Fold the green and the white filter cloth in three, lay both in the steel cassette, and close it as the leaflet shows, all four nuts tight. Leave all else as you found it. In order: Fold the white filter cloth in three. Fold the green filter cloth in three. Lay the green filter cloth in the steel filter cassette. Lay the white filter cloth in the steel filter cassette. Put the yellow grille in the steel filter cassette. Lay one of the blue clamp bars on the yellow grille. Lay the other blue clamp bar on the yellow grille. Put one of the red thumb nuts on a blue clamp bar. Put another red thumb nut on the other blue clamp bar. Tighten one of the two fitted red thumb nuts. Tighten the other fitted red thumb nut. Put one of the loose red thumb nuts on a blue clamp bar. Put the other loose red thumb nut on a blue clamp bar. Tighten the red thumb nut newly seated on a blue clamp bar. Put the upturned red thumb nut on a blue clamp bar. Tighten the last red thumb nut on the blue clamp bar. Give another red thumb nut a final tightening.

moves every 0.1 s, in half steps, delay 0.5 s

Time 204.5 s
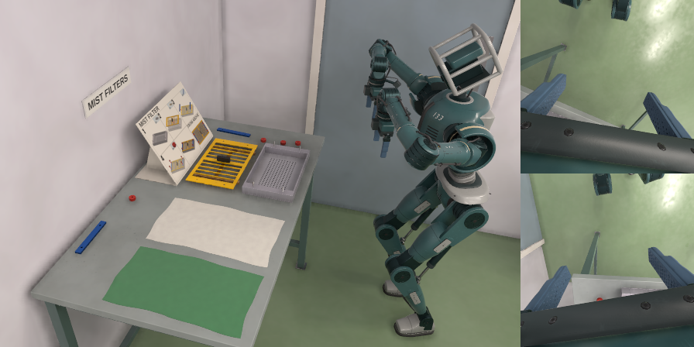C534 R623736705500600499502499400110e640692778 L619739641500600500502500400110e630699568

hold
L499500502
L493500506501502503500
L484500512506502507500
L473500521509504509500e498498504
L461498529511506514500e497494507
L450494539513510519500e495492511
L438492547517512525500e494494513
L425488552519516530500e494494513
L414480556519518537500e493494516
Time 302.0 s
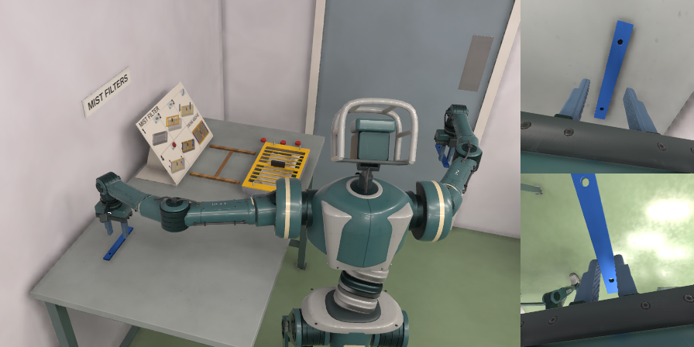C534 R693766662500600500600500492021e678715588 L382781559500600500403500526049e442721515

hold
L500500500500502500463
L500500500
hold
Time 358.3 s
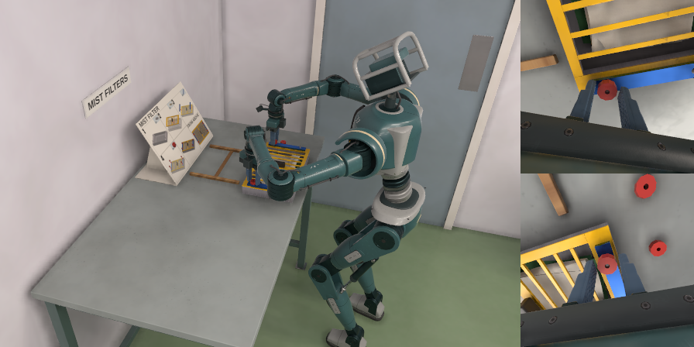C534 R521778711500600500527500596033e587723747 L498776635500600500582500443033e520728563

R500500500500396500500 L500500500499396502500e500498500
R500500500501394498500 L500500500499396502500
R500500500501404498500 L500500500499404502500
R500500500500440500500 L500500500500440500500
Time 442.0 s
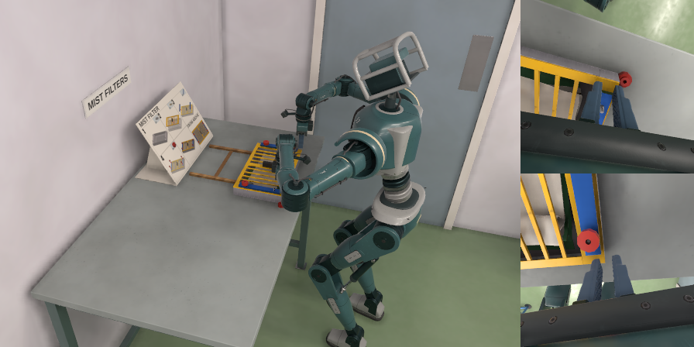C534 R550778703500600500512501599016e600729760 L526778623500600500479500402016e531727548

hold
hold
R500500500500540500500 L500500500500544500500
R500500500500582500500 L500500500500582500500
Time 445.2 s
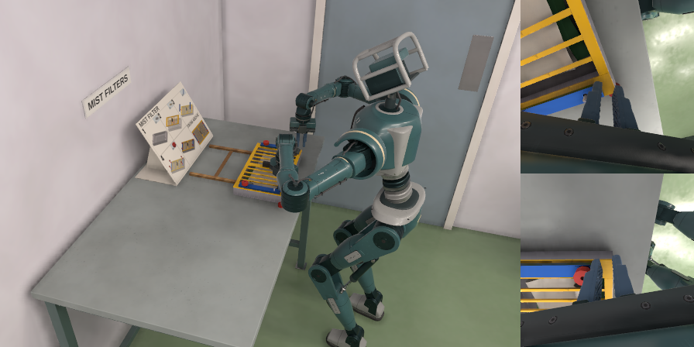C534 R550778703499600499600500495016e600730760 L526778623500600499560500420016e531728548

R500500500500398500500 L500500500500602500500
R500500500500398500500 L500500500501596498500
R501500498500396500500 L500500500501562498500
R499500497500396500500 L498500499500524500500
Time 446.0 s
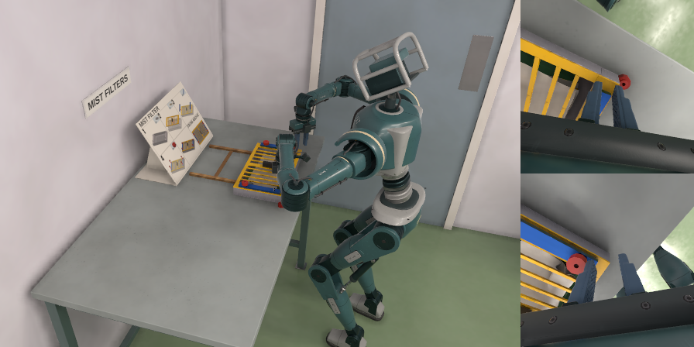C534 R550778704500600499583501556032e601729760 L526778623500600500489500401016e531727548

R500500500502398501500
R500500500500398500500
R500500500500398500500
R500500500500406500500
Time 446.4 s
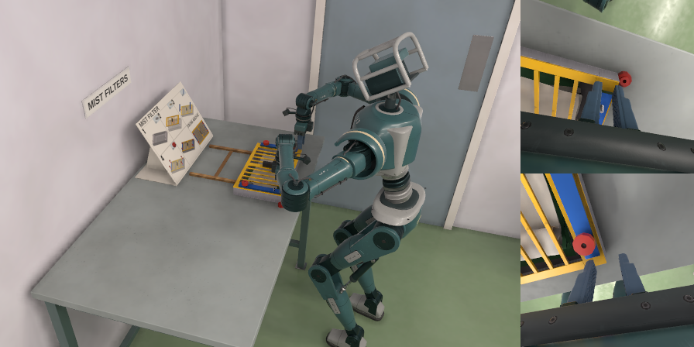C534 R550778703500600499522501598033e600729760 L526778623500600500479500402016e531727548

R500500500500440500500
R500500500500486500483
R499500502500538500500
R500500500500576500500
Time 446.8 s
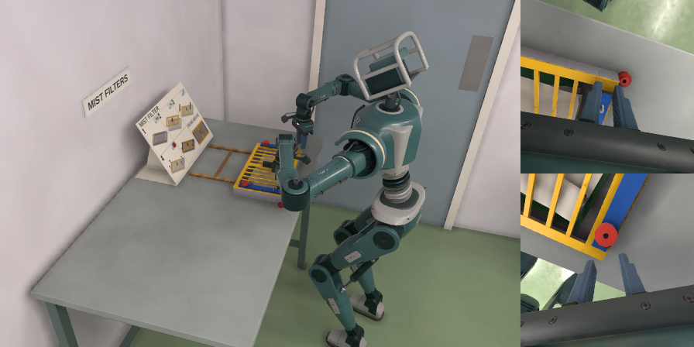C534 R550778703499600499450500587033e600728760 L526778623500600500479500402016e531726548

R500500500500594500500
R500500500500600500500
R500500500500602500500
R500500500500594500500
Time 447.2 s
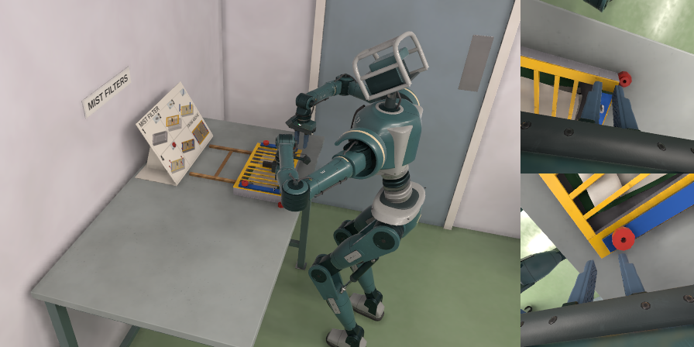C534 R550778703500600499419500558028e601727760 L526778623500600500479500402016e531726548

R500500500500560500500
R500500500500524500500
hold
hold
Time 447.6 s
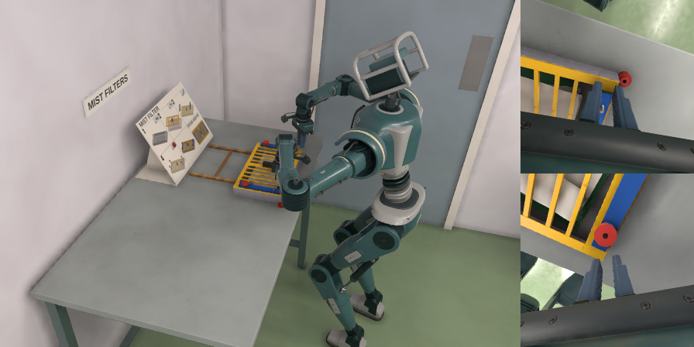C534 R550778703500600499467501594016e601728760 L526778623500600500479500402016e531726548

L501476498500500500510
L500454496501496498515
L500456489505480489500
L500474480511460481504
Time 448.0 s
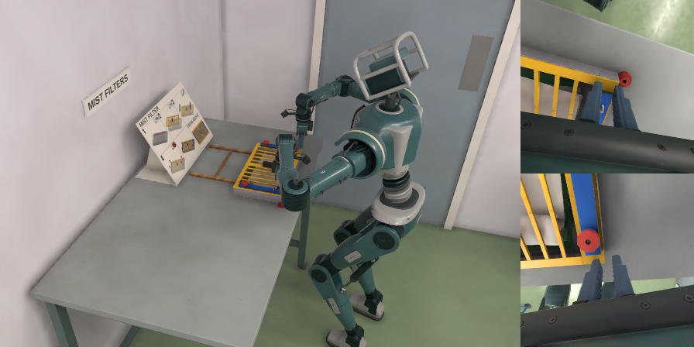C534 R550778703500600499512501599016e600729760 L526778623500600500479500402016e531726548

L500490471515442472500
L499498467517432466500
L499502467518428464500
L498502466518426464505
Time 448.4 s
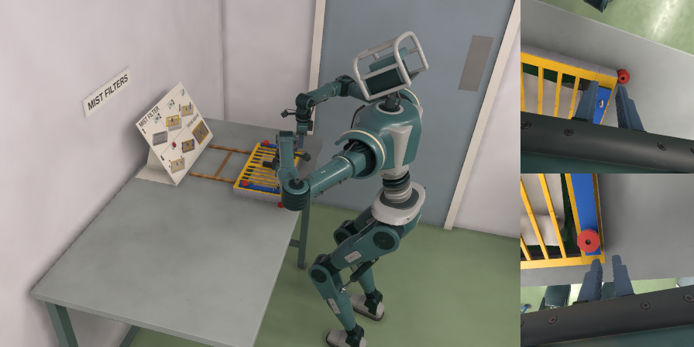C534 R550778703500600499512501599016e600729760 L526773622500600500480500402030e531725548

L496502465517426466500
L495502467517426466500
L495504472518428464500e571488468
Re498490499 L494510478520430465503
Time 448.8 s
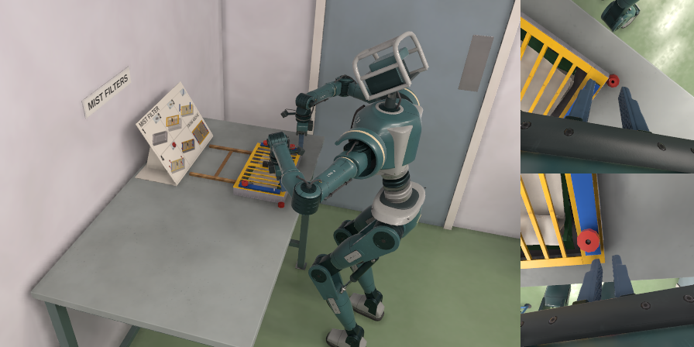C534 R550778703500600499512501599016e600729760 L526770617517598513519510402034e541723539

L496520489528434471500
R500500500 L499534502535440476500
L504544515540448483500
L506548522538456488500
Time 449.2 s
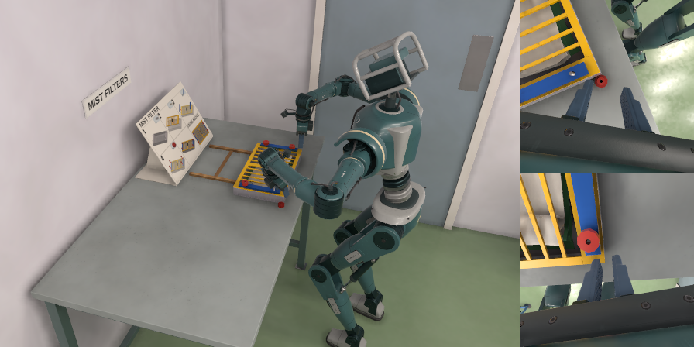C534 R550778703500600499512501599016e600729760 L525770610527588538568510428039e556718530

L502530516524474495500
L499510506509490500500
hold
hold
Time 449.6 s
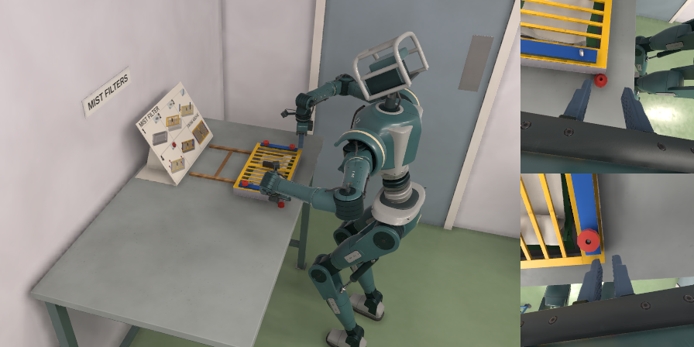C534 R550778703500600499512501599016e600727760 L524774608521572566595501469042e570716525

hold
hold
L502500501
hold
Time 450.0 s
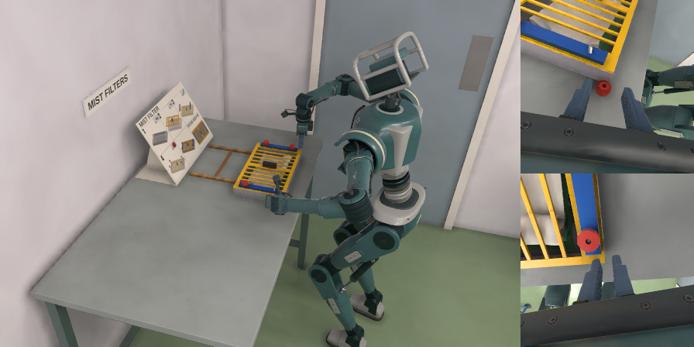C534 R550778703500600499512501599016e600727760 L525781611508557582599500490042e574717524

L501500503
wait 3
L499512508
L496524518
L497526521
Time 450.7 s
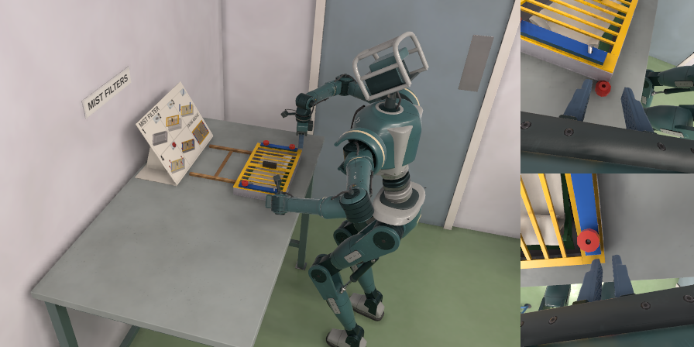C534 R550778703500600499512501599016e600727760 L525781611508557582599500490042e574717524

L499524517
L500522515
L501520512
L501512507
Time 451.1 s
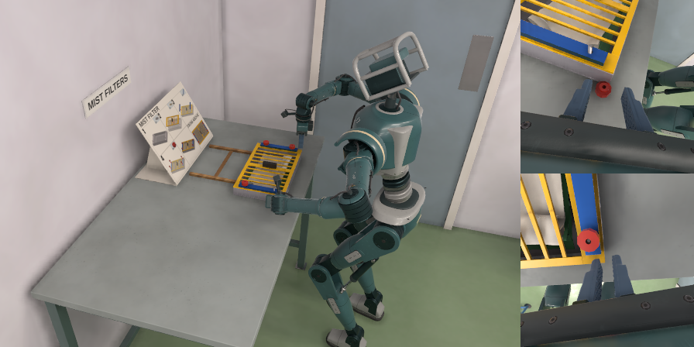C534 R550778703500600499512501599016e600727760 L525782612508557582599500490042e573717524

hold
hold
L500500500500500500474
hold
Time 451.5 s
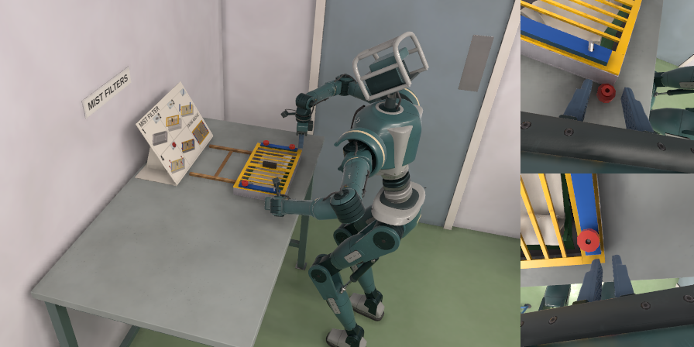C534 R550778703500600499512501599016e600727760 L525787616508557582599500490042e568719525

hold
hold
hold
hold
hold
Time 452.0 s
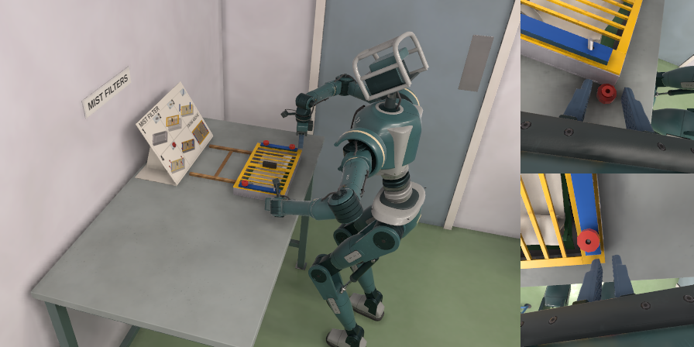C534 R550778703500600499512501599016e600727760 L525788616508557582599500490038e567719526

hold
L494476484
L487456466494500499500
L476460446465502504500
L465478432434502506500e501470503
L457488424415502508500
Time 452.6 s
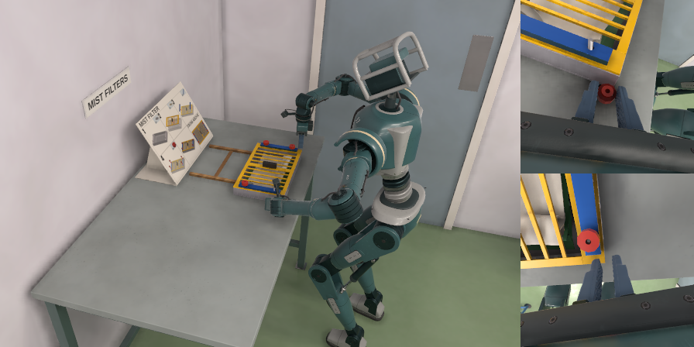C534 R550778703500600499512501599016e600727760 L525788616508557582599500490025e567719526

L452492422411500509500
L455502428413500509500
L459512436412500511500
L463520444412500511500
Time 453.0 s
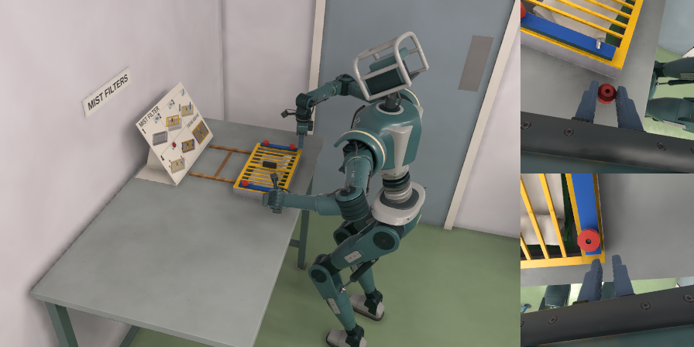C534 R550778703500600499512501599016e600727760 L521781608508570571599500489025e571716525

L464522449412500511500
L464522453412502511500
L468520459417502509500e412572566
L482512477447500505500e447544546
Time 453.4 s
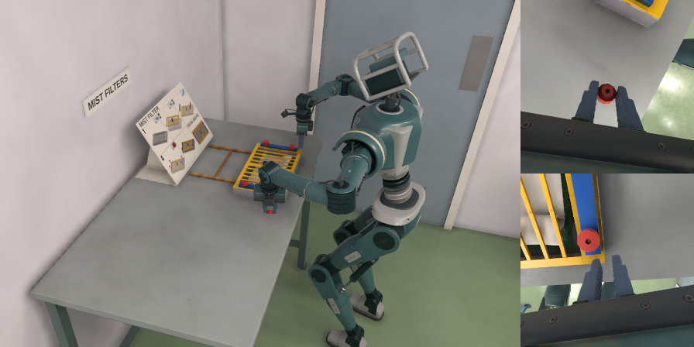C534 R550778703500600499512501599016e600728760 L512781593503598517599499489025e563713528

L492502492479500504500
hold
hold
hold
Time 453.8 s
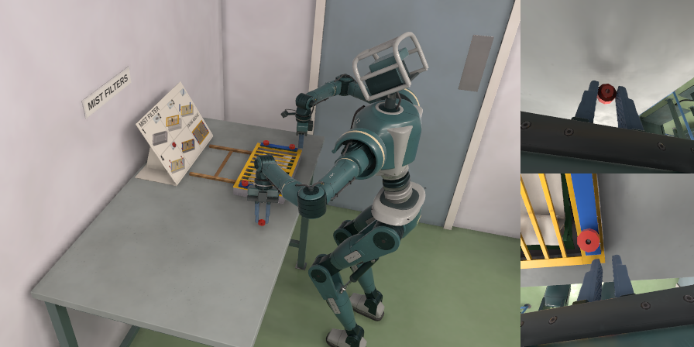C534 R550778703500600499512501599016e600728760 L505785582496590457599500490025e543725537

hold
L500502500
L500504500
hold
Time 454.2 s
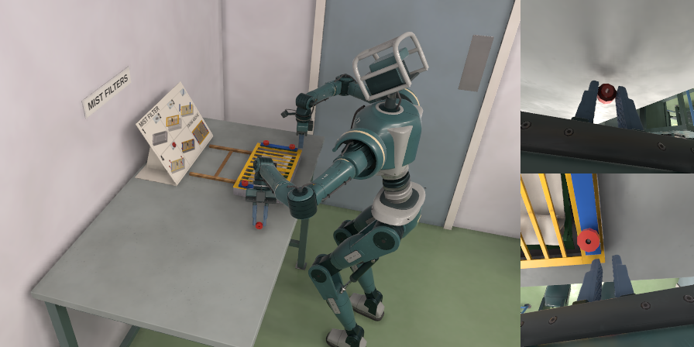C534 R550778703500600499512501599016e600728760 L503786580494582443600500490025e536730543

hold
hold
L500502500
L500506500498502499500
L500510500
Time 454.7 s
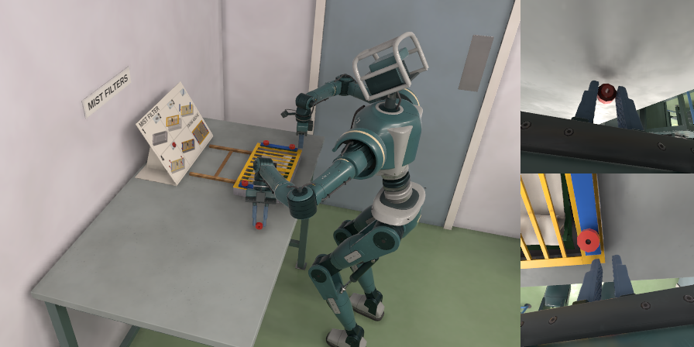C534 R550778703500600499512501599016e600728760 L503786580494582443599500490025e536730543

L500512500
L500512500
hold
L500500500
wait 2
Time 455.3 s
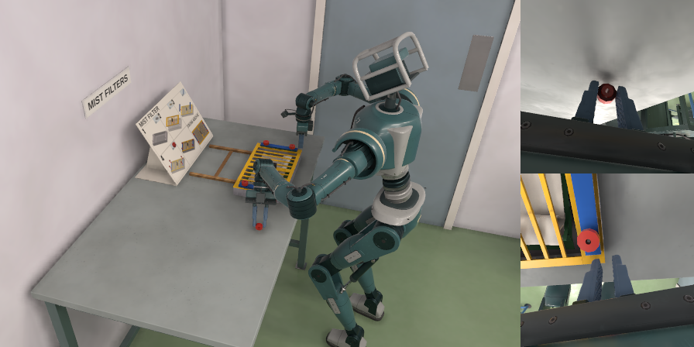C534 R550778703500600499512501599016e600728760 L503788580494582442599500489025e536731543

hold
hold
hold
L500500500500500500510
L500500500500500500506
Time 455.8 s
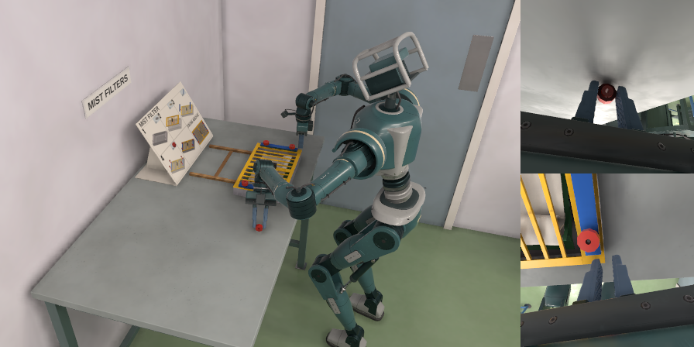C534 R550778703500600499512501599016e600728760 L503789580494582442599500489025e536731543

hold
hold
L500500500500500500509
hold
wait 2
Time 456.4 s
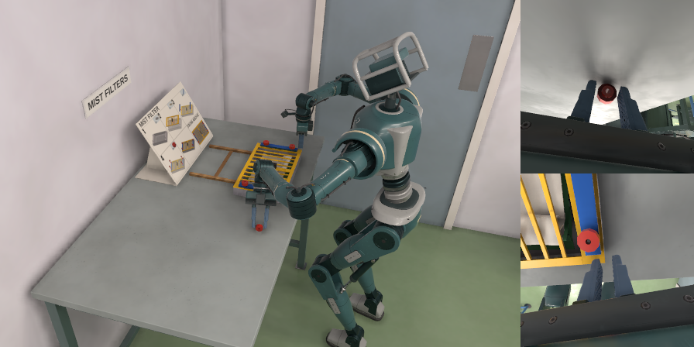C534 R550778703500600499512501599016e600728760 L503789580494582442599500489031e536731543

L500498500504500500508
L500490500521500498500
L498480499539500495500
L501484498558500493500
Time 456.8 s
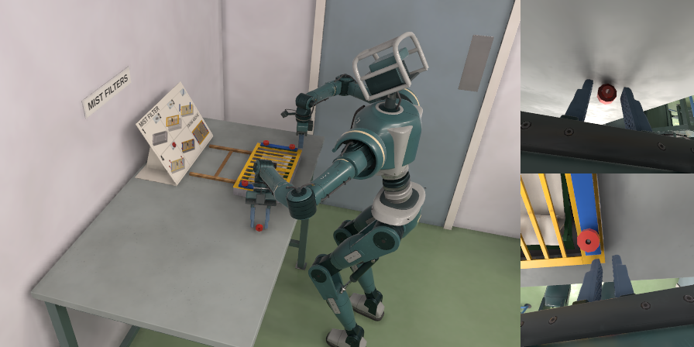C534 R550778703500600499512501599016e600728760 L503789580494582442599500489040e536731543

L501492498572500490500
L502494496578498491500
L501492498578498491500
L501494498578498491500e573472473
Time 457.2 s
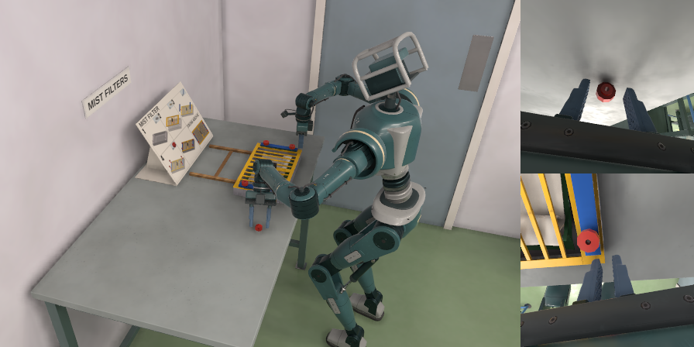C534 R550778703500600499512501599016e600728760 L503787580495587451599500489048e538729542

L499496497580498492500
L498500495582498493500
L499502493580500492500
L499502493578500491500
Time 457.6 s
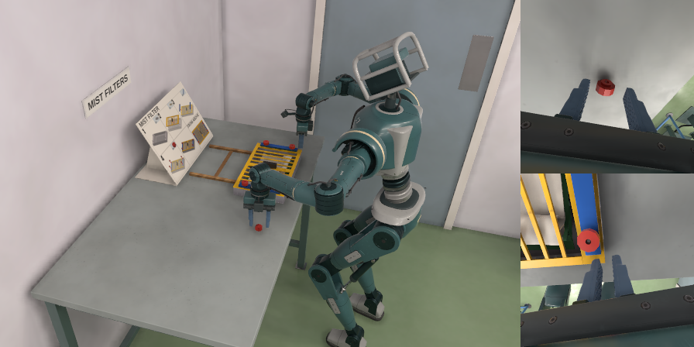C534 R550778703500600499512501599016e600728760 L503785580501600499599499489048e555716531

L497500492574500491500
L496498494548500495500
L498498499520500500500
hold
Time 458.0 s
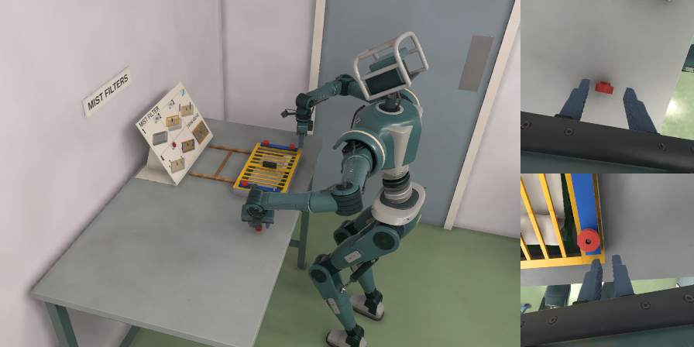C534 R550778703500600499512501599016e600727760 L503784579506584553599499489048e567713526

hold
hold
hold
hold
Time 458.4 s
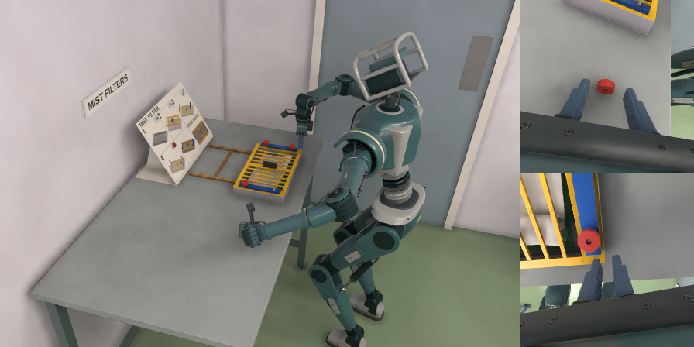C534 R550778703500600499512501599016e600728760 L503784577510555583599499489048e564718527

L501498498
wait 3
L499506506
L500514511
L500518515500498500500
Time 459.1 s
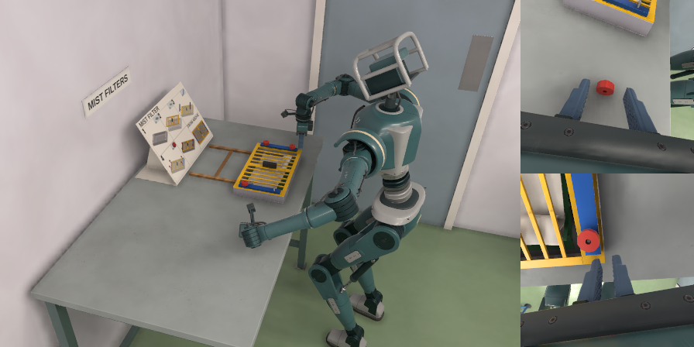C534 R550778703500600499512501599016e600727760 L503784577510554583599500489048e564718527

L499516513
hold
L501504503
hold
L500500500499500502468
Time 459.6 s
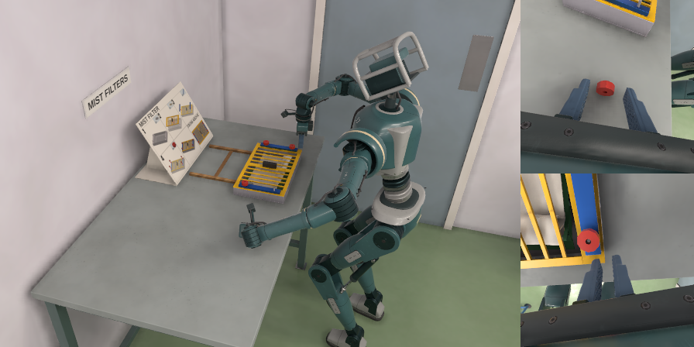C534 R550778703500600499512501599016e600727760 L503785578510554583599500489048e563719527

hold
L500498500500500500500
L500500500
hold
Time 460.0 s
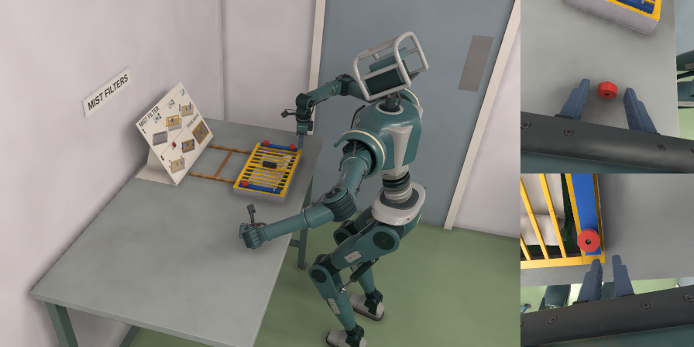C534 R550778703500600499512501599016e600727760 L503788580509554583599500490048e562719527

hold
hold
hold
hold
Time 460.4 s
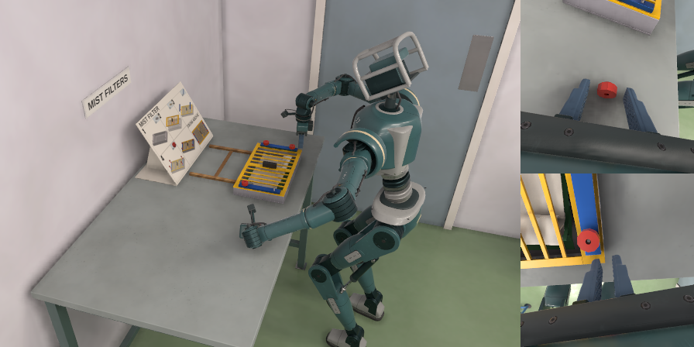C534 R550778703500600499512501599016e600727760 L503788580508555583599500490048e562719527

hold
hold
hold
L499474502e513504495
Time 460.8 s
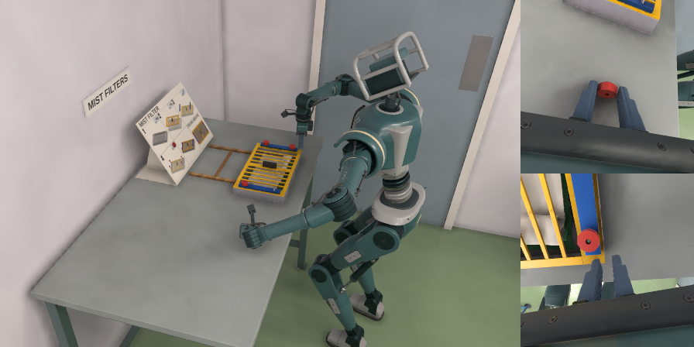C534 R550778703500600499512501599016e600727760 L503788580509555583599500490026e562719527

L501450507496500500500
L509442528471500502500
L519448552446502504500
L522450564431502507500
L523454567429500508500
L525460568426500509500
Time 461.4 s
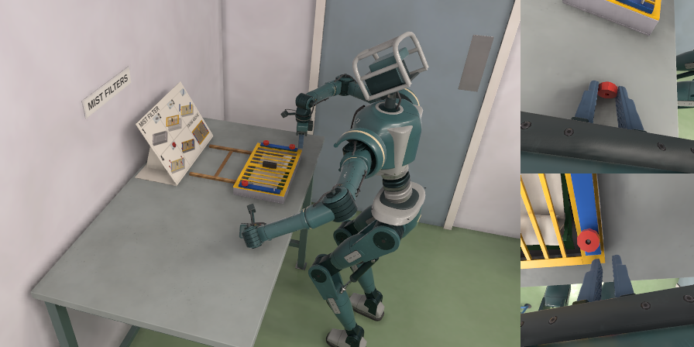C534 R550778703500600499512501599016e600728760 L503786580509554583599500490026e563719527

L524466570424502508500
L519482565426500509500
L517498560431498509500e346592587
L515504550444498508500e371576598
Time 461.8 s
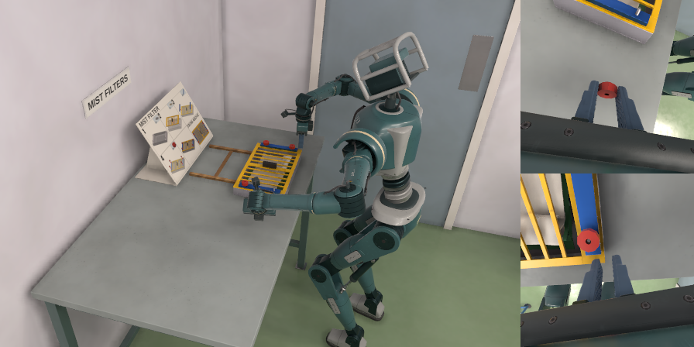C534 R550778703500600499512501599016e600728760 L506774589507579561599499489026e569713526

L511504540457498507500e406546589
L511506529467500505500e434518576
L512508527471500502500e445492570
L511506529471500502500e448464567
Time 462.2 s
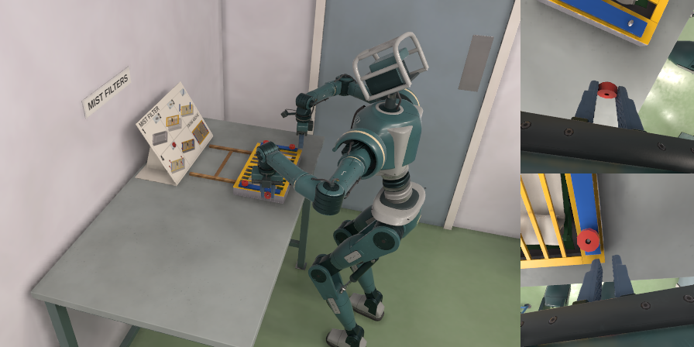C534 R550778703500600499512501599016e600728760 L512768603502599512599499488026e550718533

Re500504500 L511506533468500503500e447444579
Re500504500 L514508537461500505500e448434604
L512506536459500504500e455438607
L506502520475500502500e476466568
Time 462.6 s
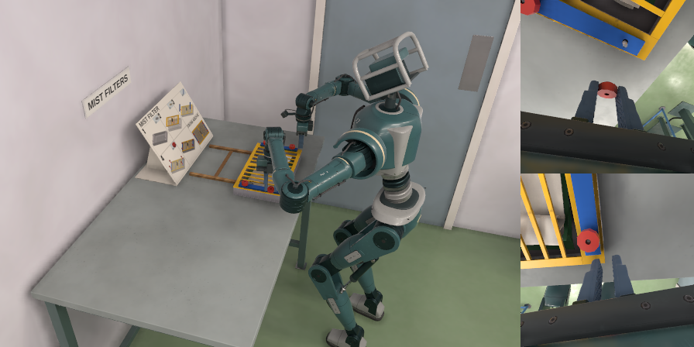C534 R550778703500600499512501599016e600728760 L514769612497598479599500489026e529729551

L502500505e495488522
L501502498500500500500
hold
hold
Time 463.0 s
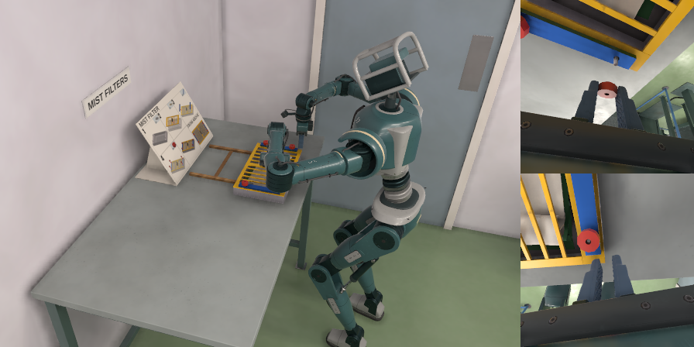C534 R550778703500600499512501599016e600728760 L517771619495589455599500489026e518719568

hold
L500504504
L500506509e498492510
L500506511e497490516
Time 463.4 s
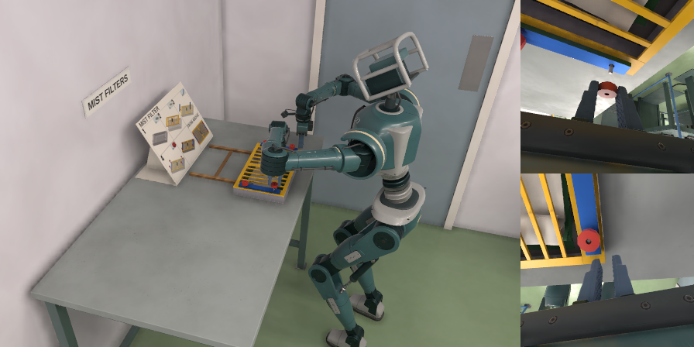C534 R550778703500600499512501599016e600728760 L518771622494584446599500490026e515715577

L500504511e498488510
L502506510e498490510
L501508507e499492508
L500510504e499496508
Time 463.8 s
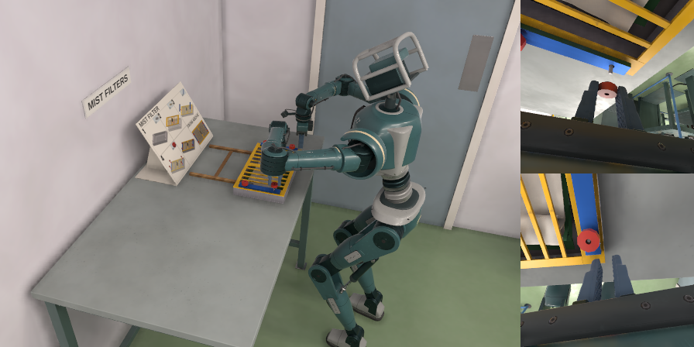C534 R550778703500600499512501599016e600728760 L518771622494584445599500489026e514715578

L500512500e499500502
L500512500e499498502
L500512500e500494504
L500500500e501500498
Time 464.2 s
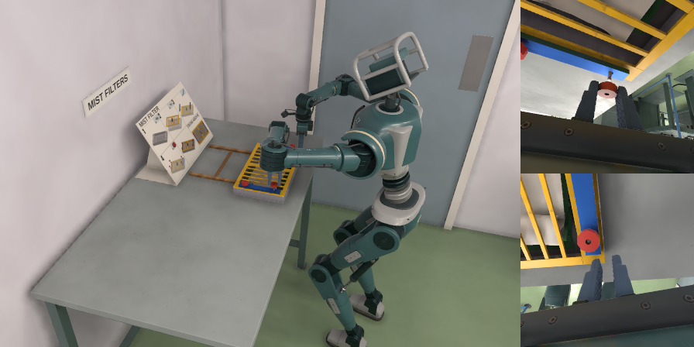C534 R550778703500600499512501599016e600728760 L518772624494584445599500489026e514713581

Le501508494
hold
hold
hold
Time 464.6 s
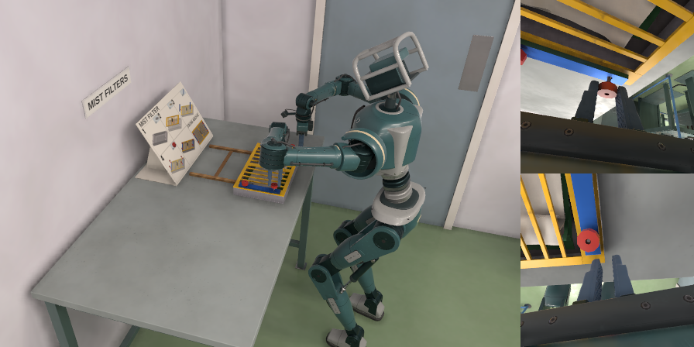C534 R550778703500600499512501599016e600728760 L518774625494583445599500489026e514712582

hold
hold
L501498498
Le502488501
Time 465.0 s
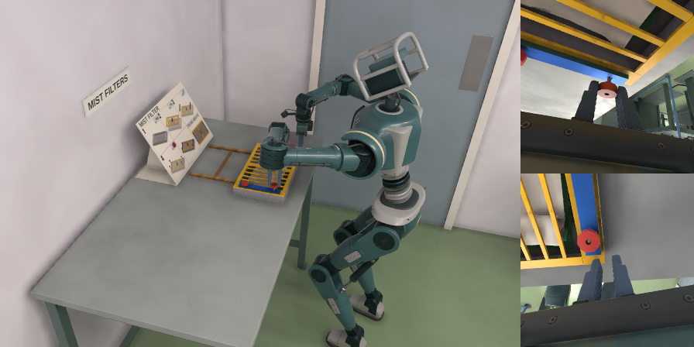C534 R550778703500600499512501599016e600728760 L518774625494584446599500489026e514712582

L500502500
L500508500
L500512500e499496502
L500516500e499496506
L500510500
hold
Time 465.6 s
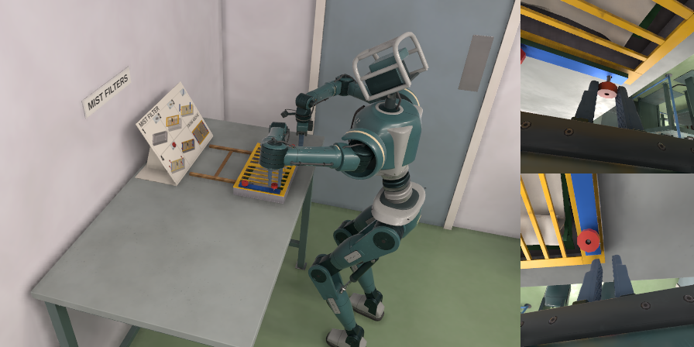C534 R550778703500600499512501599016e600728760 L518774625494584446599500489026e514711581

hold
L500500500
hold
hold
